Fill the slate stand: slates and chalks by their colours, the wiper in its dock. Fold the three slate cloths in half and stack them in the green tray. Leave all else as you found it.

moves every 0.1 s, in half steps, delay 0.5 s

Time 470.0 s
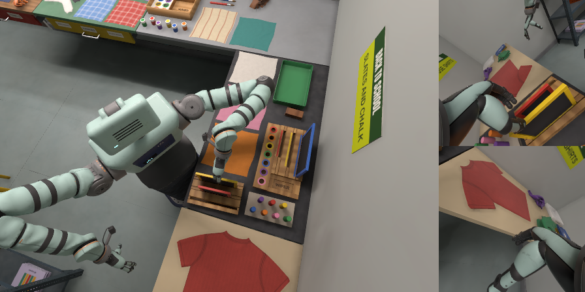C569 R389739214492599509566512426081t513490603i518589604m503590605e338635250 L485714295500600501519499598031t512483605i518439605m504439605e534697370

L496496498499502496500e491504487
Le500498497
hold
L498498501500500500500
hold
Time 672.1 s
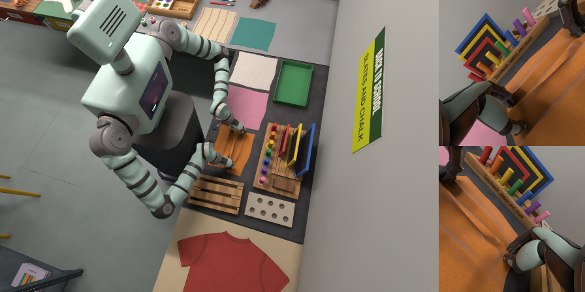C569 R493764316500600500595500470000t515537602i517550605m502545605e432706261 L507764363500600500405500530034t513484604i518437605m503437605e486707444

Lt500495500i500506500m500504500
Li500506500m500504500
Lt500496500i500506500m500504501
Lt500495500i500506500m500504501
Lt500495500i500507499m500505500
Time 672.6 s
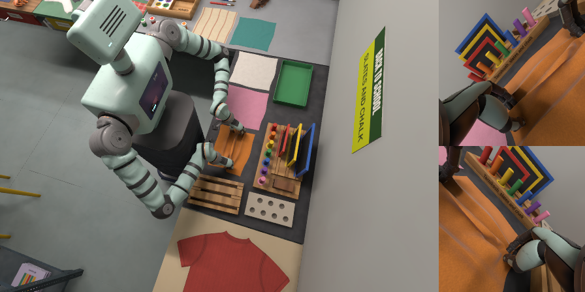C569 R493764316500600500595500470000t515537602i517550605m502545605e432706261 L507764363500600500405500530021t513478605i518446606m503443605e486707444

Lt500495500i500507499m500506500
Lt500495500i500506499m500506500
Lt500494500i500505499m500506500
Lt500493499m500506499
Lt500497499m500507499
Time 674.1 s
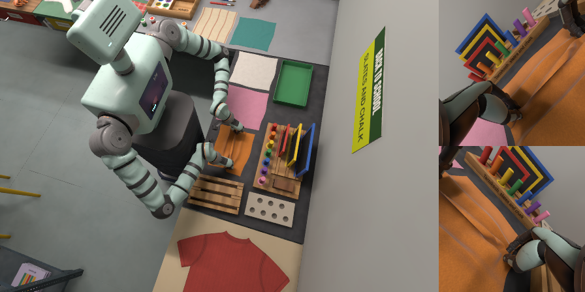C569 R493764317500600500595500470000t515537602i517550605m502545605e432706261 L507763363500600500405500530000t514468605i518459605m504460604e486707444

hold
R498494501 L499492498
R498488501 L499484498
R498480501m502486492 L498478501
R500474500 L498476501
R500472500 L500472500502500499500
R500468500t503530481 L502466499
R504462499 L503464497e513486500
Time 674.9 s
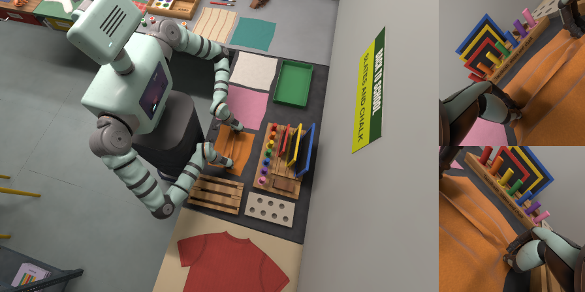C569 R493764317500600500595500470000t515537602i517550605m502545605e432706260 L507762362499600500405500530000t514467605i518459605m503462603e486707444

R504460499 L506462498e516484500
R504458499e515482493 L506458498e513486500
R504458499 L504458499e512486498
R504458499 L507460499
R506458498 L506460498
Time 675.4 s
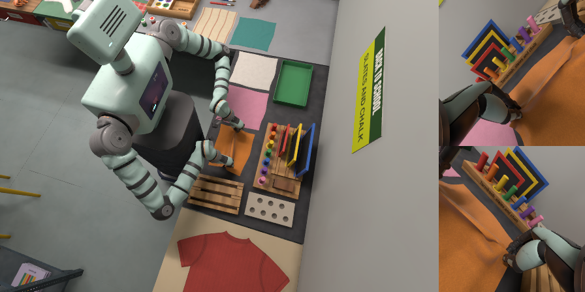C569 R494756316500600500595500470000t515537602i517550605m504545605e433704259 L507754362500600500405500530000t514467605i518459605m503462603e488704444

R506458498 L504460499
R504458499 L507460499
R506458500 L506460498
R506458498 L506460498
R506458498498500501500 L507460499
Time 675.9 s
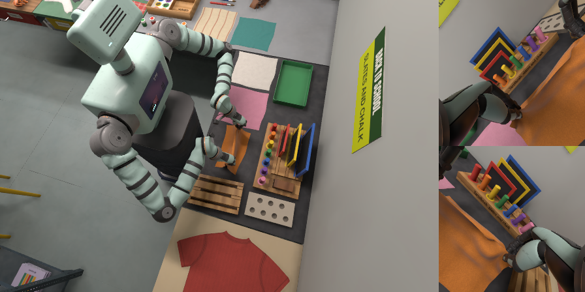C569 R496745316500600500595500470000t515537602i517550605m504545605e436700257 L509744362500600500405500530000t514467605i518459605m503462603e491701444

R506460498 L506460498
R504466499 L504468499e515482495
R503474500 L503476500
R500486500 L500486500
hold
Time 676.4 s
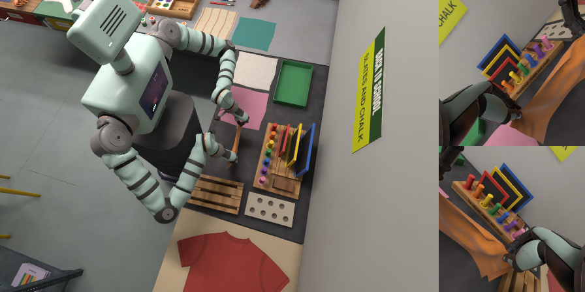C569 R498733315500600500595500470000t515537602i517550605m504545605e439696256 L512733361500600500405500530000t514467605i518459605m503462603e494697443

hold
hold
hold
hold
hold
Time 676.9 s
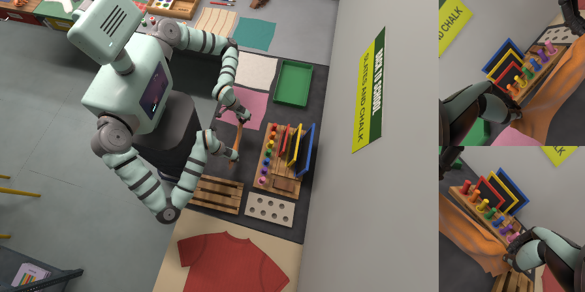C569 R499728315499600500595500470000t515537602i517550605m504545605e441694256 L513728361500600501405500530000t514467605i518459605m503462603e496694442

hold
hold
hold
hold
hold
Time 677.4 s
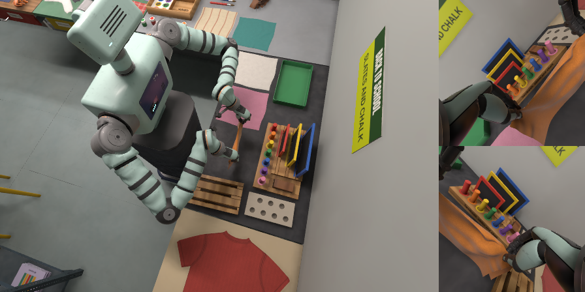C569 R499728315499600500595500470000t515537602i517550605m504545605e441694256 L513728361500600501405500530000t514467605i518459605m503462603e496694442

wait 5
B500501500
B500507500
B501517500
B502526500
B502535500
B502544499
R500496506 L500498506 B503551499
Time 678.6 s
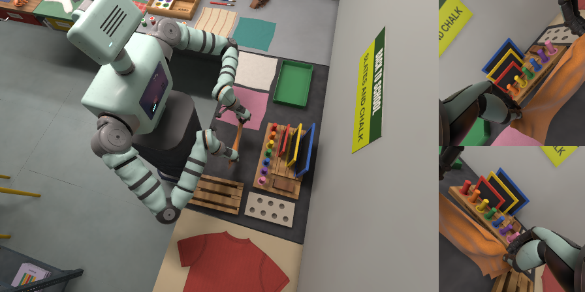C569 R499729315500600500595500470000t515537602i517550605m504545605e442694257 L513728361500600501405500530000t514467605i518459605m503462603e496694443

B503557500
B503561500
B504564499
B504567499
B504567500
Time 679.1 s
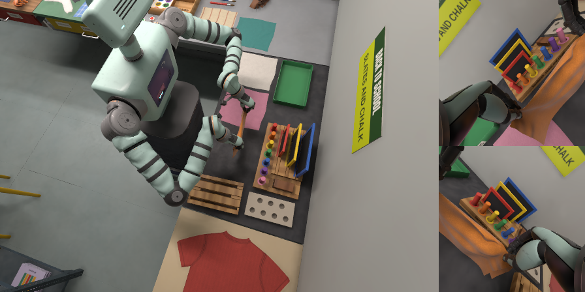C569 R506728336500600500595500470000t515537602i517550605m504545605e449694277 L520728382500600501405500530000t514467605i518459605m503462603e504694463

B504566500
B503563500
B503560499
B503554499
B503547500
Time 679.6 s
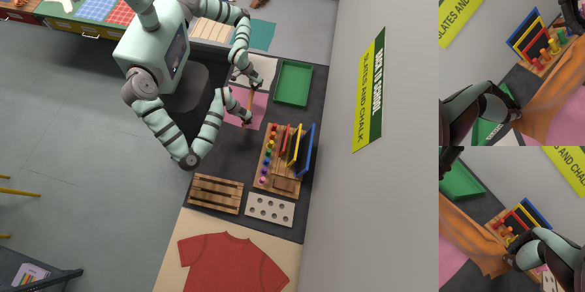C569 R518729369500600500595500469000t515537602i517550605m504545605e460694311 L532728415500600501405500530000t514467605i518459605m503462603e516694496

B502539500
B502531500
B501521500
B500511500
hold
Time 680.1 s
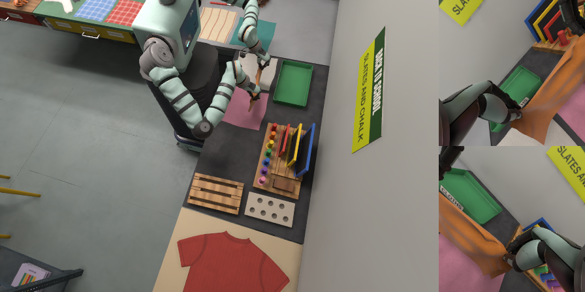C569 R528728400499600499595500469000t515537602i517550605m504545605e471694340 L543728446500600500405500531000t514467605i518459605m503462603e526694526

hold
hold
hold
hold
hold
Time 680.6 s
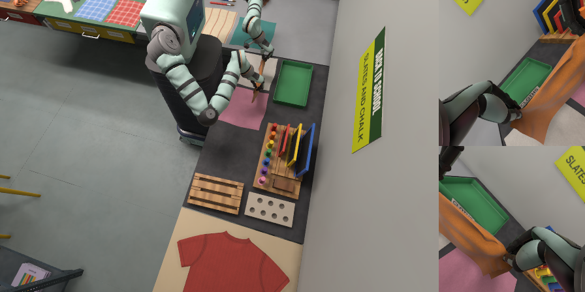C569 R532728409499600500595500469000t515537602i517550605m504545605e474693350 L546728455500600500405500531000t514467605i518459605m503462603e530694535

hold
hold
hold
hold
hold
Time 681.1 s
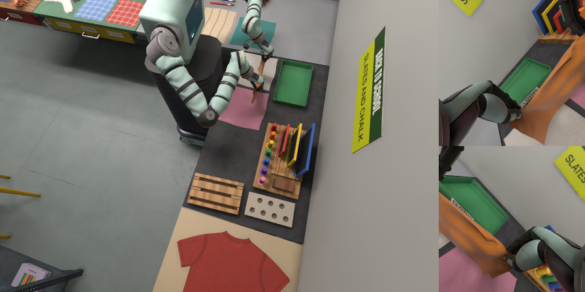C569 R532729408499600500595500469000t515537602i517550605m504545605e474694350 L546728454500600500405500531000t514467605i518459605m503462603e530694535

hold
hold
hold
R508498506 L508498506
R519500513 L517500514
R529500522500498500500 L528502521
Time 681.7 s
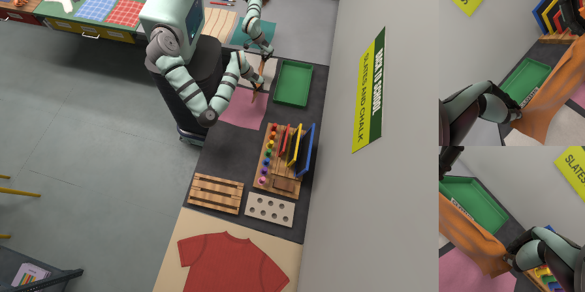C569 R531729408499600500595500469000t515537602i517550605m504545605e474694350 L546728454500600501405500531000t514467605i518459605m503462603e530694535

R537502529 L538502526500498500500
R542502530 L542502530
R543502529 L542504530499498498500
R543502529500498497500 L542502530499498498500
R542502527 L540502529
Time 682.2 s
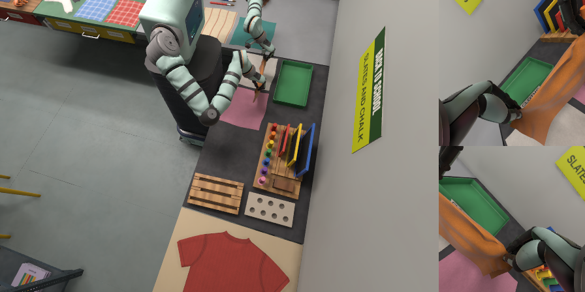C569 R536729411499600500595501470000t515537602i517550605m504545605e477694353 L550729457500600501405500531000t514467605i518458605m503462603e529693538

R542502527502498499500 L539502527500498500500
R540500526 L538502526
R531500518 L531500521
R519500513 L520500514
R508498506 L508498506
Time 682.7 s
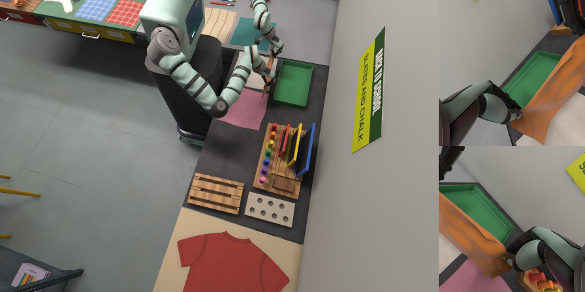C569 R548731419499600499596500471000t515537602i517550605m504545605e486694362 L562731465500600500404500529000t514467605i518458605m503462603e528690546

hold
hold
hold
hold
hold
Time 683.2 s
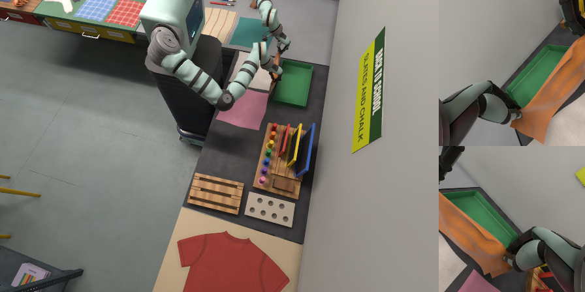C569 R556732424499600500596501471000t515537602i517550605m504545605e491693369 L570732470500600500404500528000t514467605i518458605m503462603e528688549

hold
hold
hold
hold
R499496498 L497496500
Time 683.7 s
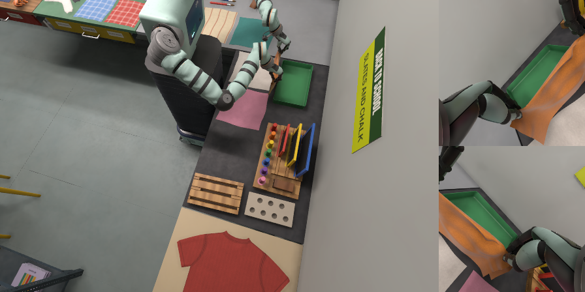C569 R556732424500600500596500471000t515537602i517550605m504545605e491693369 L570732470500600500404500528000t514467605i518458605m503462603e528688549

R499494498e505500496 L497494500e506502500
Re509508495 Le508506501
Re510518494 Le513514502
Re513524494 Le514518501
Re516526494 Le517520501
Re517526496 Le517518501
R497496500e516524497 Le516518500
Re515520495 L499496498e514516498
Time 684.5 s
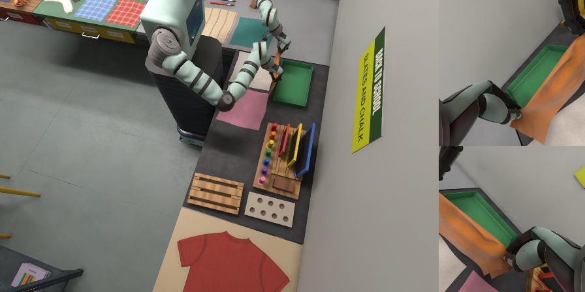C569 R556731423500600500596500471000t515537602i517550605m504545605e492695368 L569731470500600500404500528000t514467605i518458605m503462603e529689549

Re512516498 Le512512498
R497498500e507512499 L497498500e507508499
Re504504499
hold
L497496500
